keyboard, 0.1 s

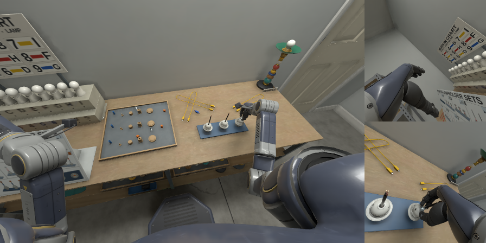R 365 609 480, 1 100 0, 21 0 98, 13, tips 15 33 124, 24 61 125, 6 60 125, -10 40 63, -21 40 56. L -521 318 195, -76 62 19, 54 77 -36, 96, tips 15 12 123, 21 -106 124, 4 -106 125, -13 -107 122, -28 -104 102. Base. Head -11 54. Camera 711, 0 81 59, 100 0 0

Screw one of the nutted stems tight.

R> d1 q12 ring 0 0 1 little 0 0 1
